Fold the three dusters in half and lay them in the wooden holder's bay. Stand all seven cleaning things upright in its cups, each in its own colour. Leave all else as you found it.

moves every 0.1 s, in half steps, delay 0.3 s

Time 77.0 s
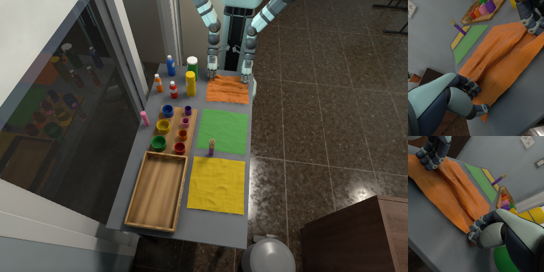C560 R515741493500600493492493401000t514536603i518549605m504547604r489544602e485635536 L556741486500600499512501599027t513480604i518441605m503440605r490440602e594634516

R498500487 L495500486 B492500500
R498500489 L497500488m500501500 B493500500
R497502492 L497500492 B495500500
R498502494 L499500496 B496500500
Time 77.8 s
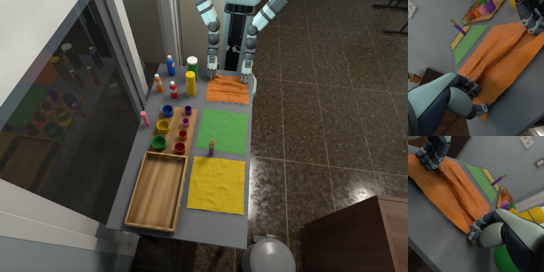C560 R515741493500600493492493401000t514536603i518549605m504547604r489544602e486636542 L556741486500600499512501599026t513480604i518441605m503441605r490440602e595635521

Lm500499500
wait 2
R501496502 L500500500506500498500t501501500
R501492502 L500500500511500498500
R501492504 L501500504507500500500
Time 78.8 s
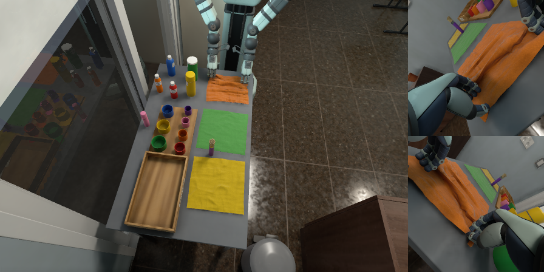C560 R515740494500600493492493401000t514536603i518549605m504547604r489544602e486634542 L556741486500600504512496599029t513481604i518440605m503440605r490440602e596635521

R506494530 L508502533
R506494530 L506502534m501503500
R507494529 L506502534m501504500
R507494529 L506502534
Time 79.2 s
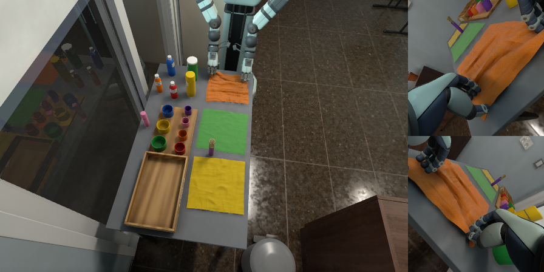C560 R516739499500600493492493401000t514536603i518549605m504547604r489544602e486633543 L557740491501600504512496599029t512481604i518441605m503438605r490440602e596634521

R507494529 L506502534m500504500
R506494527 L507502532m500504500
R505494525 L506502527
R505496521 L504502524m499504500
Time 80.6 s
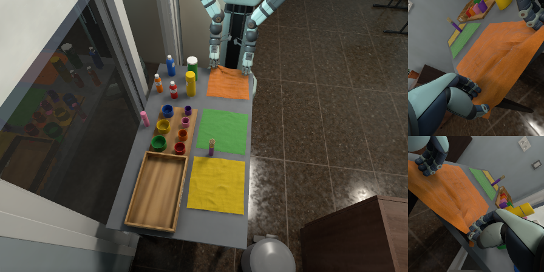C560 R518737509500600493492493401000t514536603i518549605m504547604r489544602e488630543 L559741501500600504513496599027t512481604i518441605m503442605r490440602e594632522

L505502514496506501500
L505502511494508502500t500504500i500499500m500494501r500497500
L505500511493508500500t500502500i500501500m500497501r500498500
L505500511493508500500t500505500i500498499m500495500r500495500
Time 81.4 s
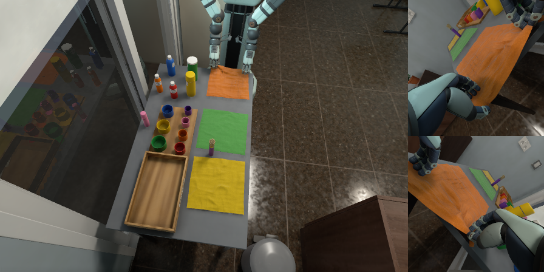C560 R518737509500600493492493401000t514536603i518549605m504547604r489544602e488630543 L560741505500600498521502598038t512486604i518435605m503435605r490435602e594633522

L503500508492508503500t500502500i500499500m500499500r500499500
L504500509491508504500t501505500i500496500m500497500r500496500
L506500508489508502500t501506500i500495500m500495500r500494500
L503504505483504504500
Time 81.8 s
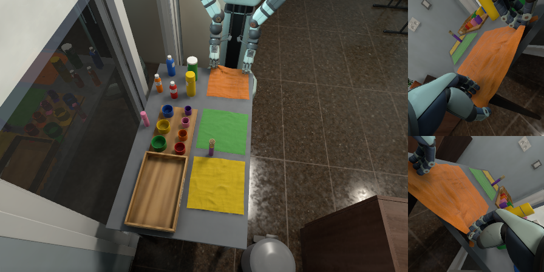C560 R518737509500600493492493401000t514536603i518549605m504547604r489544602e488630543 L561741506498600492526508596045t512489605i518432605m503431605r490432602e594634522

L502506503477500509500t500501500i500499500m500499500r500499500e484548491
L502510503474500508500t500501500i500499500m500499500r500499500
L497510507475500510500e519604482
L492508510475500510500e587656479
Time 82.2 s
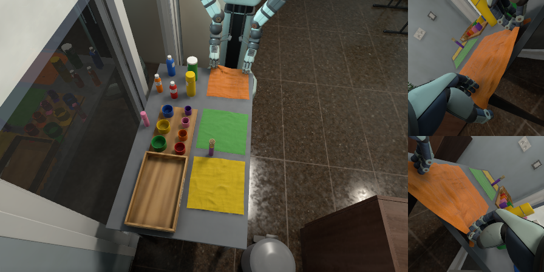C560 R518737509500600493492493401000t514536603i518549605m504547604r489544602e488630543 L562742507495598482529519594055t513494605i518427605m503427605r489426602e592639521

R501498502 L499506506477500509500t500499500m500501500r500501500e627662498
L512508499476498507500t500499500m500501500r500501500
L509508499471498507500e552570516
L501506502471498507500e508530509
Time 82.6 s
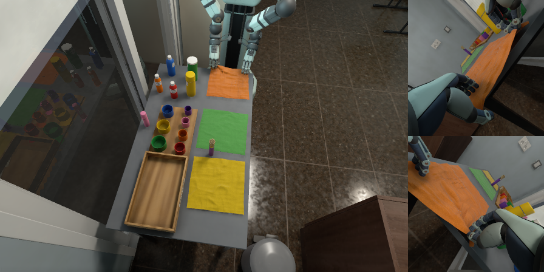C560 R518737509500600493492493401000t514536603i518549605m504547604r489544602e488630543 L560743507488593465528537589056t513495605i518427605m503427605r489426602e608667518

L498506501472500509500i500501500
L497504499478500507500r500503500e478508500
L498500497488500503500t500495500i500504500m500502500r500506500
L498496494t500498500i500503500r500501500
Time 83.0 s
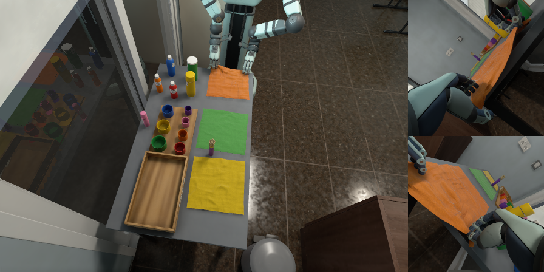C560 R518737509500600493492493401000t514536603i518549605m504547604r489544602e488630543 L562745506484584448525555580055t513494605i518427605m503427605r489427602e614678521

L498494494497500502500t500496500i500505500m500505500r500502500e484482494
L498494494t500496500i500506500m500505500r500504500e483482492
L497496492497500502500t500496500m500505500e486488497
L497498495t500499500i500501500m500501500
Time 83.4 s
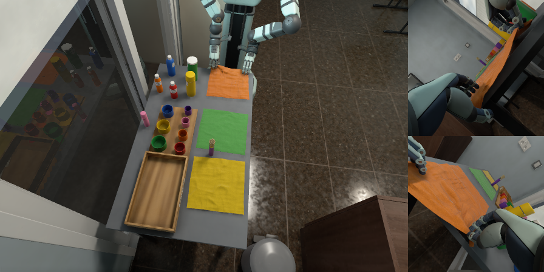C560 R518737509500600493492493401000t514536603i518549605m504547604r489544602e488630543 L561745504482579441524562575049t513492605i518430605m503429605r490430602e611677521

Lt500495500i500503500m500502500
L501498502t500499500i500501500
Lt500498500r500502500
Li500499500r500501500
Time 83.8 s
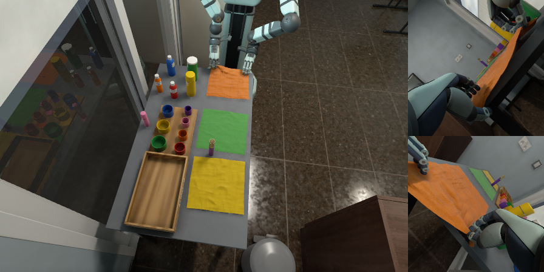C560 R518737509500600493492493401000t514536603i518549605m504547604r489544602e488630543 L560744503481577440523563574041t513488605i518435605m503434605r490434602e610676520

hold
L498498497499500498500r500499500
L497496492
L498496489
L499496491497502499500t499498500i500502500m500502500r500502500
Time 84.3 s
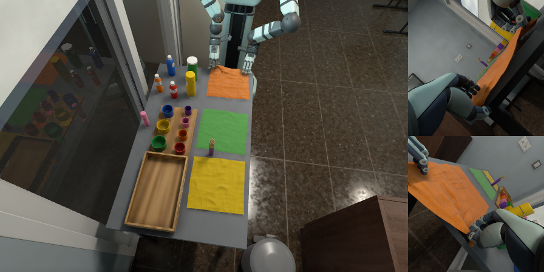C560 R518737509500600493492493401000t514536603i518549605m504547604r489544602e488630543 L560744503481577440523563574038t513486605i518436605m503435605r490436602e609676520

L501496497t500497500i500501500m500501500r500505500
L501494504t500491499i500504500m500503500r500506500
L502494506r500505500
L500494507i500504500m500503500r500503500
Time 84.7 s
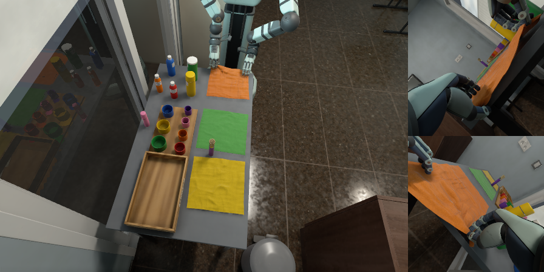C560 R518737509500600493492493401000t514536603i518549605m504547604r489544602e488630543 L560744500481577439524564573037t513485605i518436605m503436605r490436602e608674520

L499494506t500494499i500503500m500503500r500503500
L499494506t500494499i500503499m500503499r500503500
L502494506t500494499i500503499m500503499r500503500
L502496506
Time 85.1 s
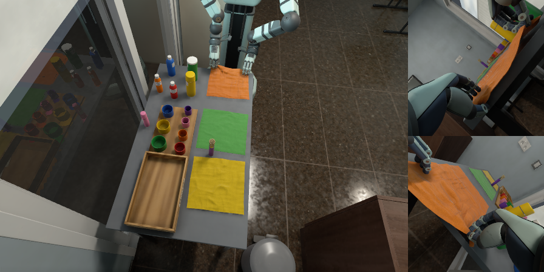C560 R518737509500600493492493401000t514536603i518549605m504547604r489544602e488630543 L560743501481577439524564573027t513480604i518440605m503439605r490442602e609674520

L502496506i500502500r500502500
L500494507t500497499m500501500
L500494507m500501500
L500496507t500497499i500502500m500502500r500501500
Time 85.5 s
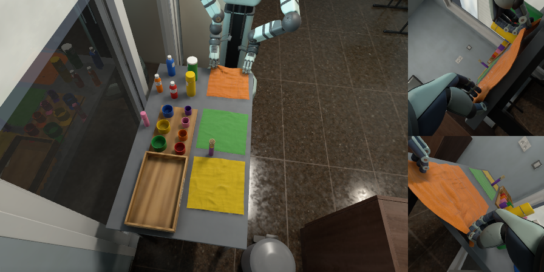C560 R518737509500600493492493401000t514536603i518549605m504547604r489544602e488630543 L560742502481577439524564573020t513475604i518444604m503442604r490445602e611675520

L502496506t500496500r500501500
L502494506t499504502i500498501m500500501r500502500
L502494506t499502502i500501501m500503501r500505500
L500496507t500500502i500502501m500504501r500505500
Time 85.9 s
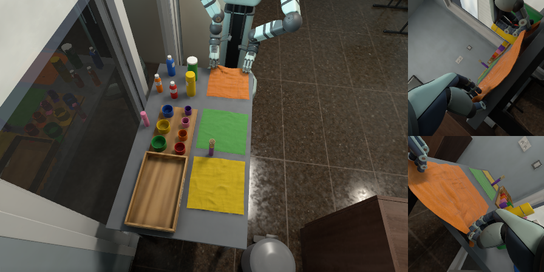C560 R518737509500600493492493401000t514536603i518549605m504547604r489544602e488630543 L560741503481577439524564573015t513472603i518446604m503444604r490447602e612675520

Lt500496500i500504500m500505500r500506500
L501498504t500495500i500505500m500506500r500506500
Lt500494500i500505500m500506500r500506500
Lt500495500i500505500m500506500r500506500
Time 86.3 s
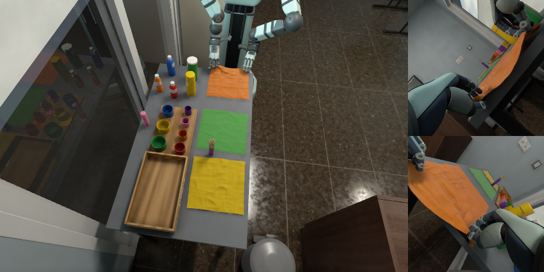C560 R518737509500600493492493401000t514536603i518549605m504547604r489544602e488630543 L561741504481577439524564573014t513473605i518447605m503447606r490451602e613675520

Lt500495500i500506500m500506500r500506500
Lt500494500i500506500m500506500
Lt500494499i500506499m500506499
Lt500492499i500508498m500507499
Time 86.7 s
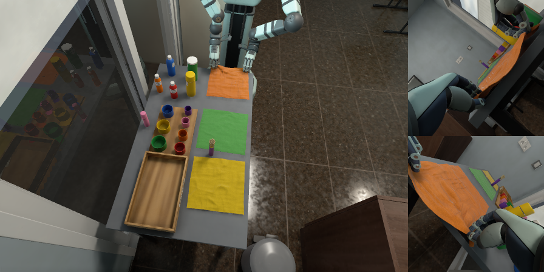C560 R518737509500600493492493401000t514536603i518549605m504547604r489544602e488630543 L561741504481577439524564573001t513467605i518452606m503454606r489459603e613675520

Lt500490497i499506498m501505498
Lt501482494i498509497m501507496
Lt502472490i498515494m501511495
Lt503471489m501511495
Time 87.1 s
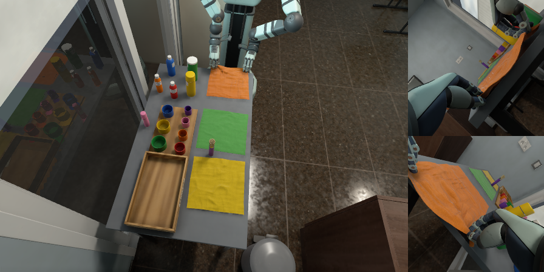C560 R518737509500600493492493401000t514536603i518549605m504547604r489544602e488630543 L561741504481577439524564573000t513468606i519456606m502457607r490462603e613675520

hold
Li502516494
hold
R501496502 L498494501
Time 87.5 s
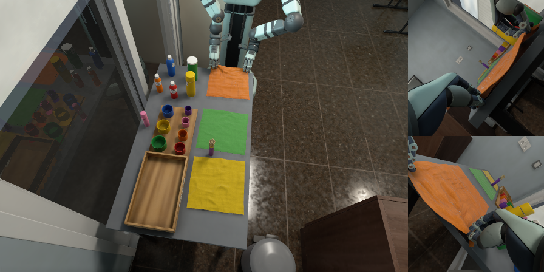C560 R518737509500600493492493401000t514536603i518549605m504547604r489544602e488630543 L561740504481577439524564573000t511467606i514456606m501457607r490462603e613675520

R500492500497500499500 L498488501
R499484498493500500500 L500478500
R498476497491500501500 L501470497
R498470497491498501500 L498462494504498499500
R498468497491498501500 L499458491509496499500
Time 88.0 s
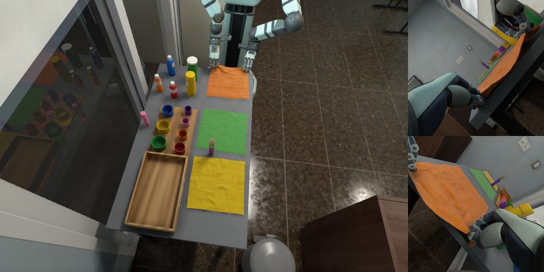C560 R518736509500600492492492401000t514536603i518549605m504547604r489544602e488629543 L561739504481577439524564573000t512467606i516456606m502457608r490462603e615674520

R497466495489498502500 L498458489509496499500e536480502
R498470494489498502500 L498462489509496499500
R499476496491500501500 L499470491
R499482498494500499500 L498476494504498499500
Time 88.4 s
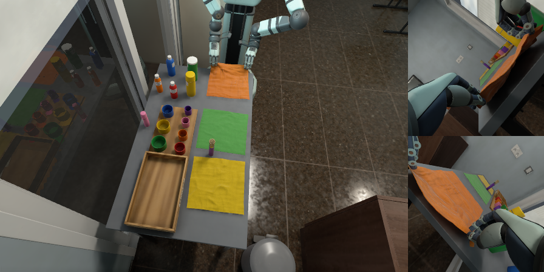C560 R517730507499599485493485401000t514536603i518549605m504547604r489544602e488625545 L561731502482579441523561576000t512467606i516456606m502457608r490462603e622669520

L499486498
R498496501498500501500
R499498503
L499498503
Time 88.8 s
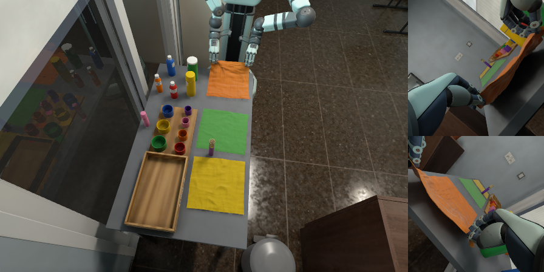C560 R517725506499598480493480402000t514536603i518549605m504547604r489544602e488623546 L561726500484582445522557579000t512467606i516456606m502457608r490462603e627668521

hold
hold
Le501510502
Le503522505
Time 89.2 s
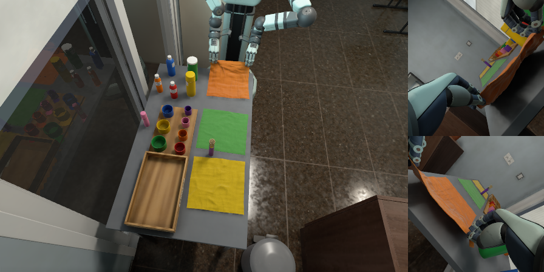C560 R517725506498598479494479402000t514536603i518549605m504547604r489544602e488623546 L561725500484582445522557579000t512467606i516456606m502457608r490462603e627668521

R501498502 L499498503502500499500
R499492496 L499494498504500499500
R498486489497502499500 L497488492506498498500
R495476482 L495480482512498497500
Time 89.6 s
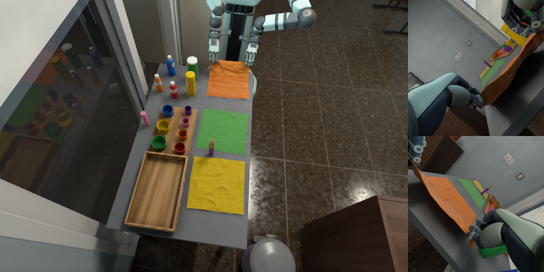C560 R517725506498598479494479402000t514536603i518549605m504547604r489544602e488623546 L561725500484582445522557579000t512467606i516456606m502457608r490462603e628671522

R494468473497502499500 L495474475517498496500
R491462470496504501500 L491466470518498495500e523524513
R493458468496504501500e487484513 L490466468521498495500e506546513
R496456473496504501500 L495466467523498494500e480486492
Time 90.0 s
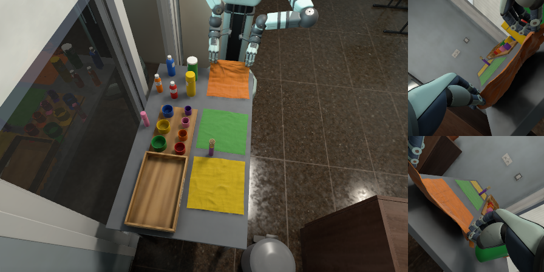C560 R516721501498597478492478403000t514536603i518549605m504547604r489544602e487620548 L560722496487587452522550584000t512467606i516456606m502457608r490462603e631669522

R497454478494506499500 L495460467522498493500e474430476
R499450488496510501500 L496454469520498494500e488418482
R505448497496516501500 L498454472518500495500e498428494
R512448504496518501500 L501450477509508499500e521444505
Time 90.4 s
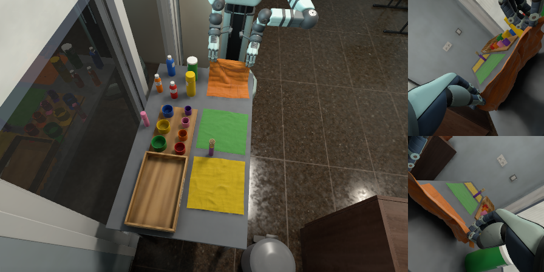C560 R515712495497597474489474404000t514536603i518549605m504547604r489544602e485615551 L559715488491594466522535591000t512467606i516456606m502457608r490462603e630667521

R517446508497518502500 L503444479500516500500e537454511
R517444510497518502500 L504440481497522502500e549460515
R515444514497518502500 L503436483495522503500
R515446514496518501500 L504436485495522503500
